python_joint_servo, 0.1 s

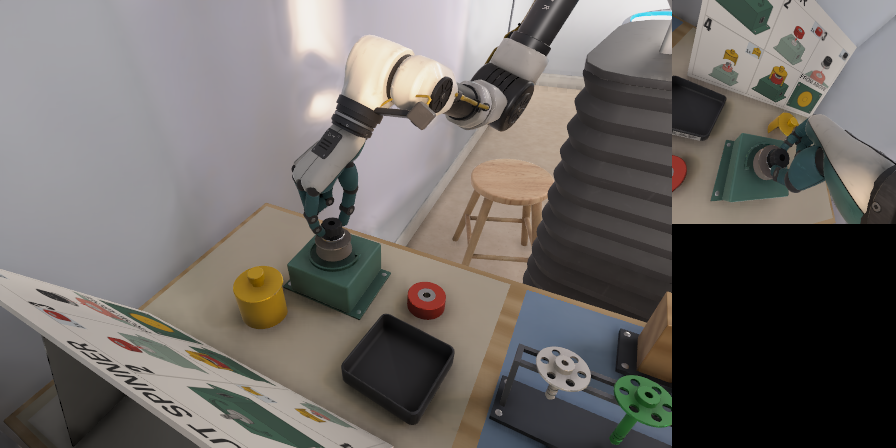R joints 19 16 99 6 -81 15, 527 -343 121, 0 -1 -100, 97 -25 0, 12, tips 16 28 124, 15 66 125, 7 43 64, -10 41 57, -21 40 52. Torso joints 398. Base. Camera 861 -9 486, -57 -55 -61, -65 76 -8
arm.servo_j([0.330, 0.273, 1.725, 0.102, -1.418, 0.261])
arm.gripper.move(0.012)
arm.move_thumb(0.016, 0.028, 0.124)
arm.move_index(0.015, 0.066, 0.125)
arm.move_middle(0.007, 0.043, 0.064)
arm.move_ring(-0.010, 0.041, 0.057)
arm.move_little(-0.021, 0.040, 0.052)
torso.move(0.398)
base.move(0.000, 0.000, 0.000)

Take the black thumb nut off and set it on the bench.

arm.servo_j([0.344, 0.439, 1.705, 0.570, -1.390, -0.164])
arm.gripper.move(0.000)
arm.move_thumb(0.017, 0.047, 0.118)
arm.move_index(0.018, 0.048, 0.120)
arm.move_middle(0.007, 0.044, 0.063)
arm.move_little(-0.021, 0.041, 0.052)
